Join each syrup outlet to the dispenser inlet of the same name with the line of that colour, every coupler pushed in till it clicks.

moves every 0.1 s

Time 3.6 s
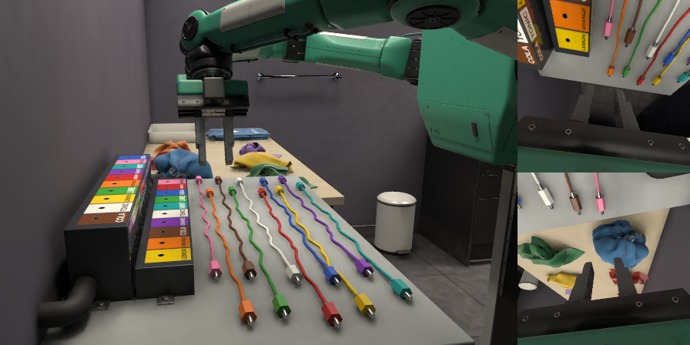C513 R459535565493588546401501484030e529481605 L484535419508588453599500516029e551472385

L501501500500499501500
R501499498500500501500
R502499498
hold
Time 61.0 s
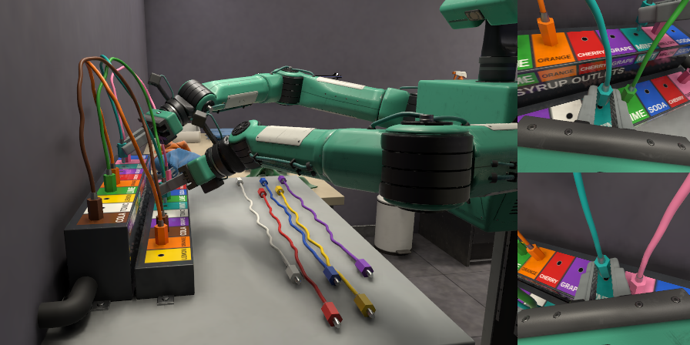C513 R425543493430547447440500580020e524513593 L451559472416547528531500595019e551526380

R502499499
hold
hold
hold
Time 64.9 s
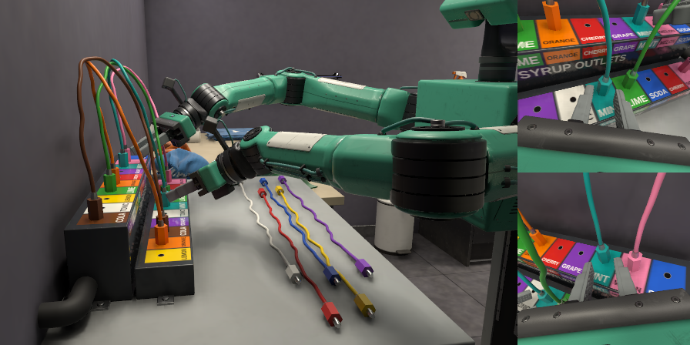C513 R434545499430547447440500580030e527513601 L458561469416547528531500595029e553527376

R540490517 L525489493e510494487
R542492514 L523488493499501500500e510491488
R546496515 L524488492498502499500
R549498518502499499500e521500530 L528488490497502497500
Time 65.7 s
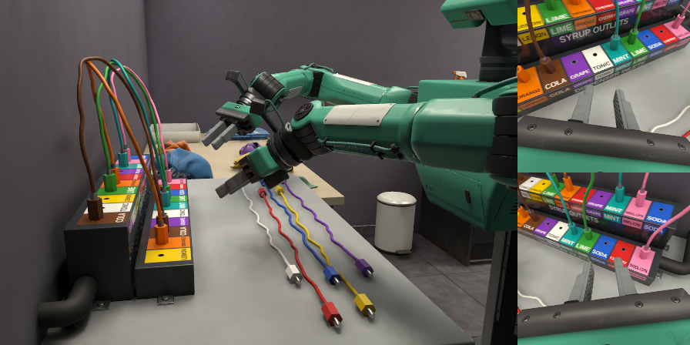C513 R473544515437558449433492574030e546510626 L486556451426561528542510590029e571515358

R532514517517491493500e511491508 L537505446487509488500
R529516516518490492500e506491502 L535506444485510487500
R526517515520489491500e501491498 L534507444484511485500
R524518514522488491500e497487493 L533506443483512484500
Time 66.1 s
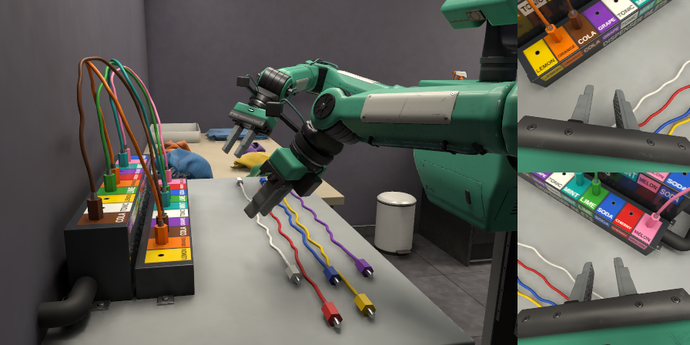C513 R485551521451577459422482560030e550507628 L501558428443579522558519579029e590509346

R522518513523488490500e492488488 L531507445482512484500
R520517512523488490500e489488484 L529508448481513484500
R517517510523488490500e486487480 L525507454481513484500
R516516510524487491500e484486476 L523507458481512483500
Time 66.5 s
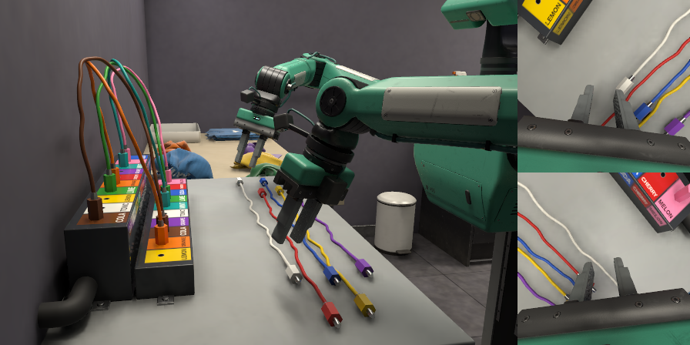C513 R493559526469593481410478537030e547502623 L512562406466594507576523560029e601508342

R515515510524487491500e483487474 L520507464481512483500
R514514509523488491500e482487471 L518507469481512484500
R512513508523488491500 L516507474481512484500
R512513508523488491500 L515509478481512484500
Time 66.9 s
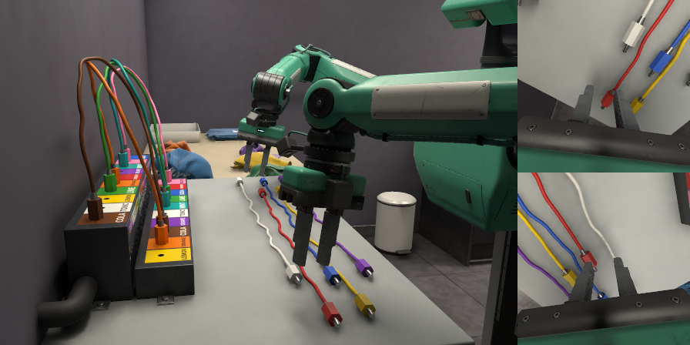C513 R498565529484598510402482512030e539496611 L519565394488598485590517539029e599505343

R510514507523488491500 L513512481481512484500
R510514506523488491500 L512513483482512485500
R508511505520490492500 L510513486484511487500
R506508504516492494500 L508510490487509489500
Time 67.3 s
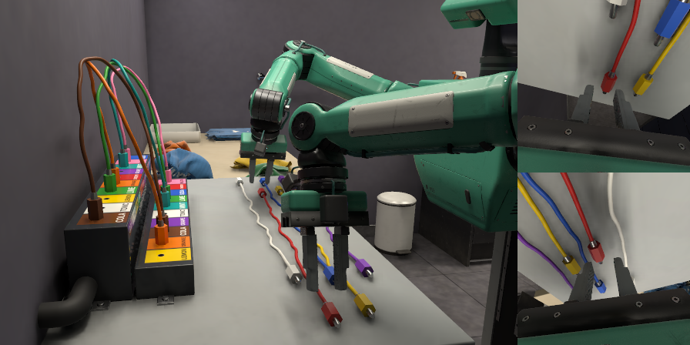C513 R502571532492592538400495492030e532494597 L524571387503592461598506520029e592503347

R505506503511494496500 L505506494490506492500
R504505502507496497500 L504504496493504495500
R502502502504498498500 L503502498497502497500
R501500501
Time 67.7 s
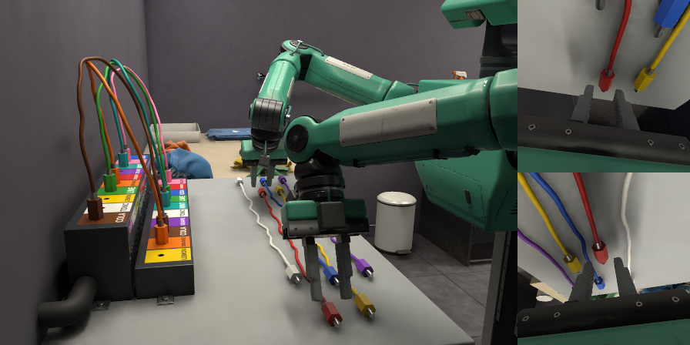C513 R503573532494588547401501486030e529494591 L525573385507588454599500515029e588502349

hold
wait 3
R500500502 L500499502
hold
hold
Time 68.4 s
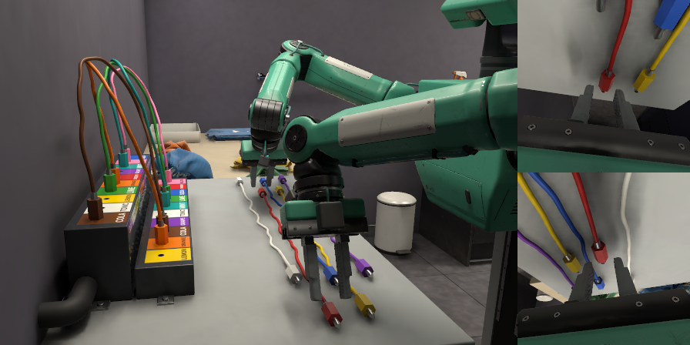C513 R503573533494588547401501486030e529494591 L524573385507589454599500515029e588502350

hold
R503504498 L502506501
R505509497e497502493 L503512502
R504512498 L502514501
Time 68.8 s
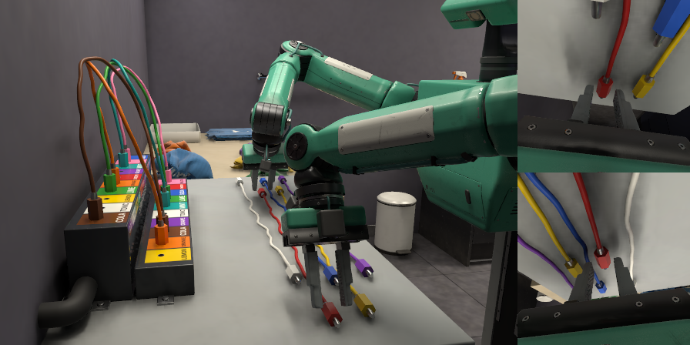C513 R504576532494588547401500486030e529494590 L525577385507589454599500515029e587504350

R502511499 L501511501
R501507500 L501506501
hold
hold
R501500501500500500470 L501499501500500500471
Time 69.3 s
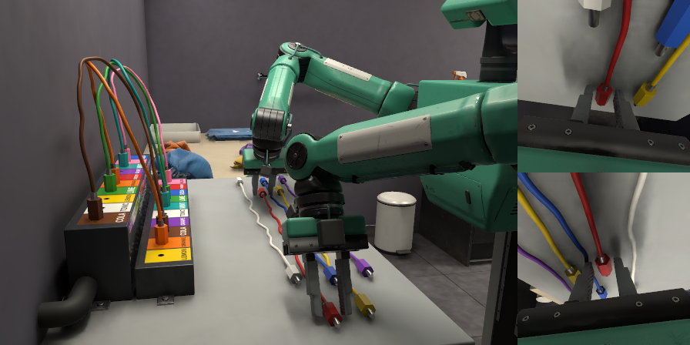C513 R504578531494588547401500486030e528495589 L525579385507589454599500515029e586505350

hold
hold
hold
hold
hold
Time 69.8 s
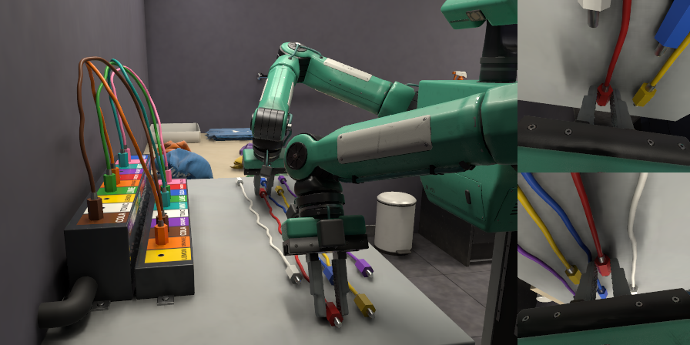C513 R504578531494588547401501486020e528495589 L525580386507589454599500515019e586505350

R500487500494500500500 L500485501505500501500
R500474500487501499500 L500472502512499502500
R499470502480504498500 L498470506519496504500
R496475504476507498500 L495476510524493505500e522505488
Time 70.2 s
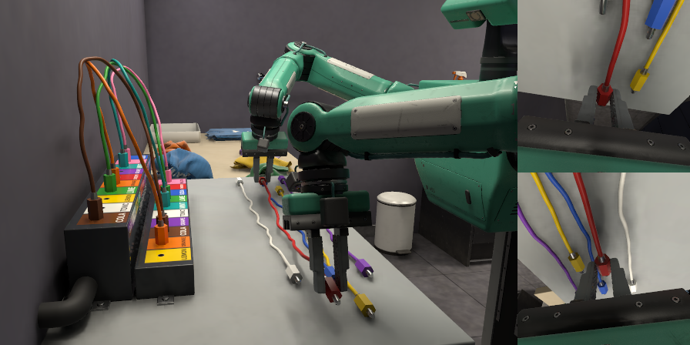C513 R503569532497596527401500490020e533495600 L524570387505596474598500518019e593505346

R491481505474509498500 L491481512526491506500e521506489
R489484505474510498500 L489483513525490507500
R488486507474510499500 L488483515524489508500
R487488508475511500500e524520538 L486483518524488509500
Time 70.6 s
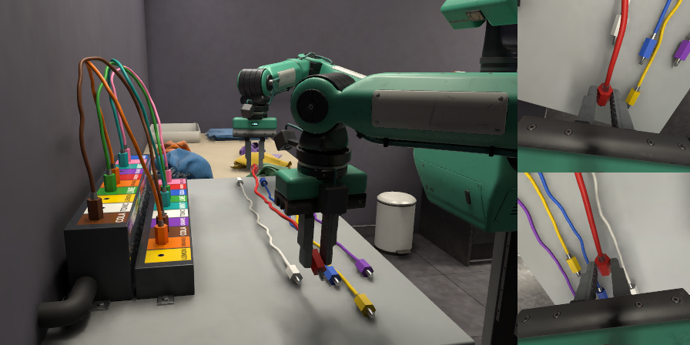C513 R498562534499599489400500505020e543502619 L519562393496599511594500534019e602508342

R485489510475512502500e525520535 L484484520523487510500
R482490511476513504500 L481484522522486510500
R480491511477514504500 L480484525521486511500
R479492510477515505500 L478485528520485513500
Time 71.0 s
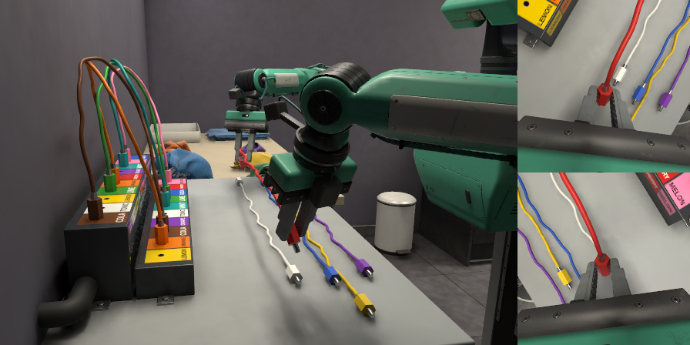C513 R490558539488589456403500525020e554511633 L510556403476589539585500552019e606513339

R477492508477516507500 L477484530519484514500
R476493507478516508500 L477483532518483515500e502504499
R476494505479516509500 L475483536517483515500e497499501
R476494504481517510500 L473484539515483515500
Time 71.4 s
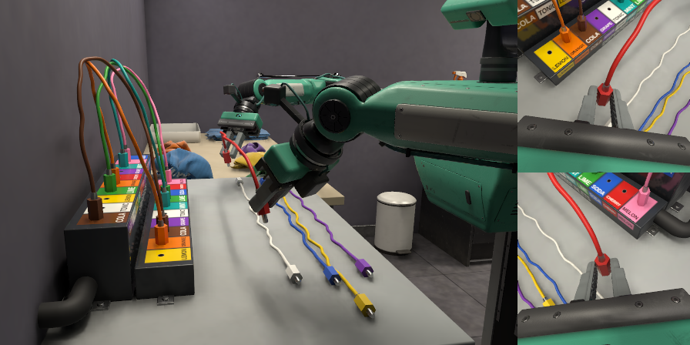C513 R479556542465569436412500548020e563519641 L499549417448569550569500572019e607514339

R482495502486516509500 L470486546511483514500
R490497499490514507500e506499503 L469487552507484511500
R495498494493512505500e501496500 L469489556504486508500
R499497489496510504500 L470491557503488506500
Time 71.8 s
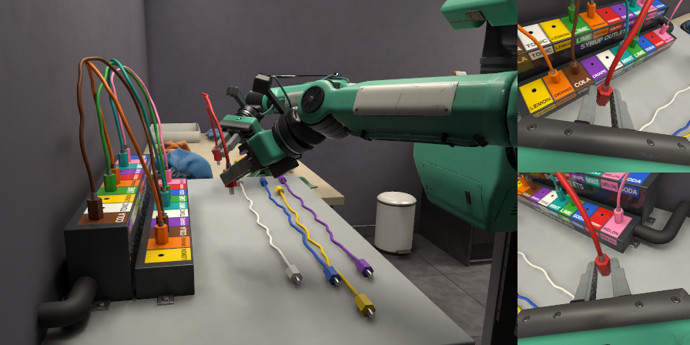C513 R474554541446556437424500565020e567521643 L486544439429556542551500586019e591507346

R501499484497509503500 L470493556502489506500
R501498480497509503500 L468494554502490506500
R501498475497510503500 L462495548502489505500e446502544
R499498470497510504500 L456496538502489505500e452503545
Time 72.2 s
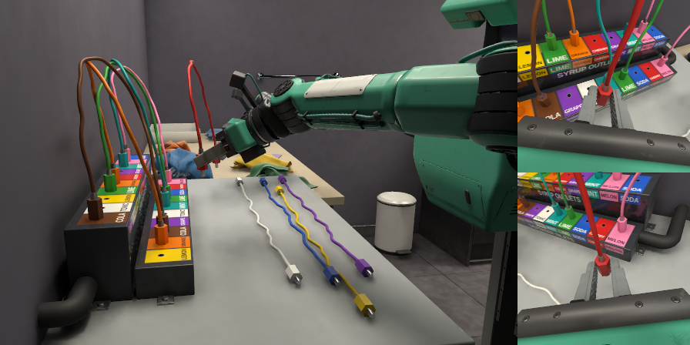C513 R474554531435551443434499575020e562519640 L470541461419550532537500593019e568506363

R488499467497508503500 L454497524502492504500e463505538
R476501467498506502500 L454499509501496503500e474506529
R468501470 L457500501e481504523
R466502474499502501500 L461500498e484503521
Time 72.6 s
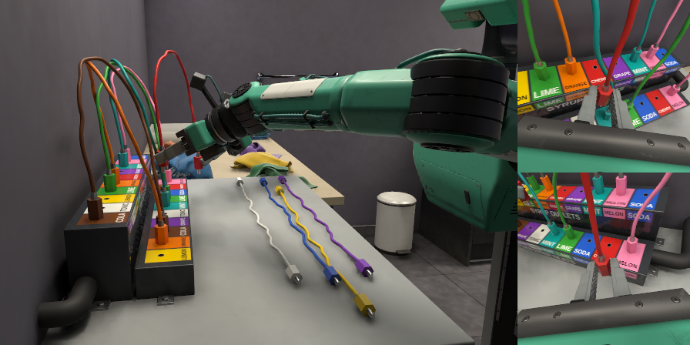C513 R462555518430548447439500579020e548519629 L451542465417547528532499595019e556507377

R468503479 L462499499e484502523
R471504482500500501500 L461499500
R475504486 L464500503
R480504489 L472501506
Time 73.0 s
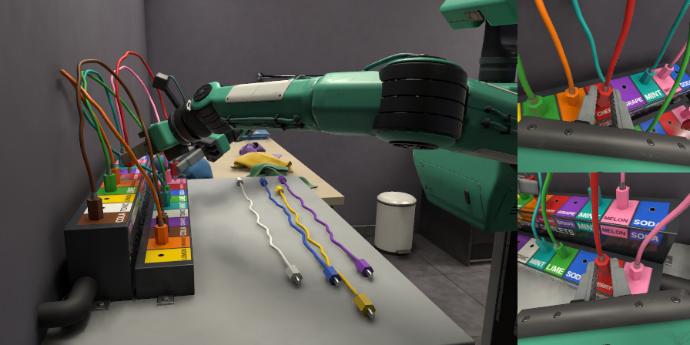C513 R450558511430547447439500580020e538520619 L434542466417547528532500595019e550508387

R487503493 L481501506
R493502495e493498490 L488500505
R497500498e496497494 L494499502
Re497500496
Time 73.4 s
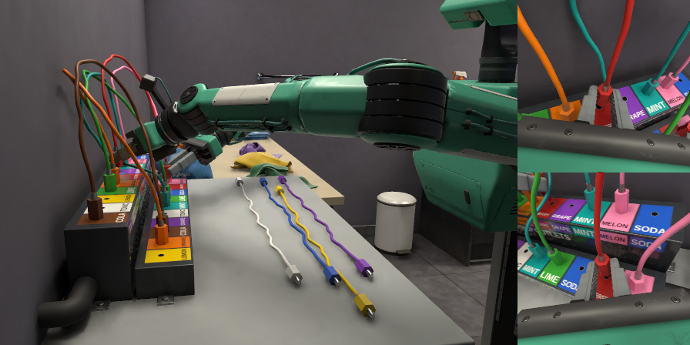C513 R446559510430547447439500580020e536519616 L429543468416547528532500595019e546510392

hold
hold
hold
hold
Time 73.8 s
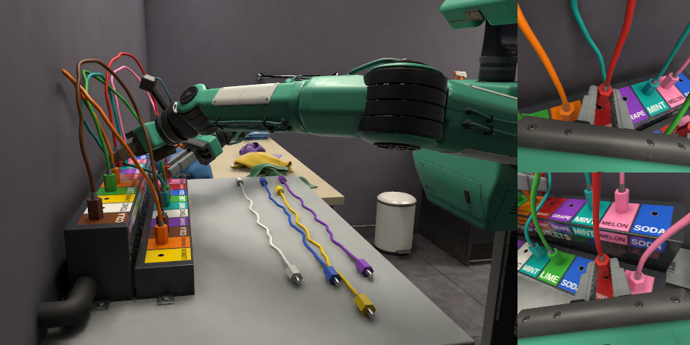C513 R446559510430547447439500580020e536520616 L429543468416547528532500595019e546510392

R501498499 L502499499
R502498498 L502499498
hold
hold
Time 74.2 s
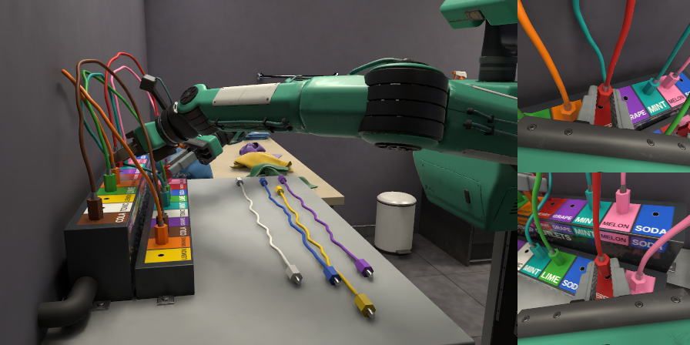C513 R446559509430547447439500580020e535520616 L429543468416547528532500595019e547510392

hold
hold
R500501499 L501501500
R500503499 L501504500
R500505500 L501506500
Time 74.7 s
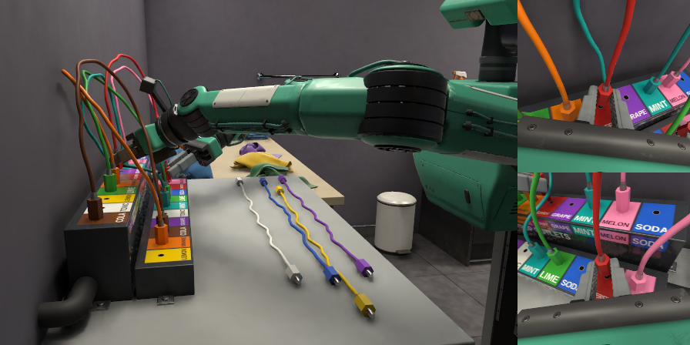C513 R446560509430547447439500580020e535520615 L429544468416547528532500595019e546510392

R501507500 L501507500
R502509500 L501509500
R502511499 L502511500
R501514500 L501514500e498505503
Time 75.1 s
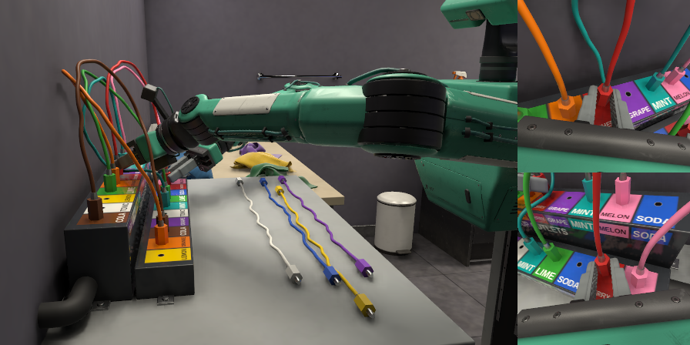C513 R446563509429546446439499580020e535523616 L429547468416546528532500595019e546513392

R501514500 L501515500e498505503
R500514500 L501514500
R500510499
R500503500 L501504500
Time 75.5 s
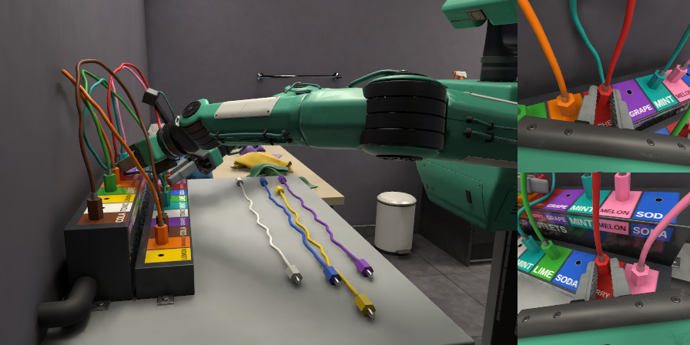C513 R446564509429545446439500580020e535525616 L429548468415545528532500595019e546514392

R500498500e498490496 L501498500
R501496500 L501497500
hold
hold
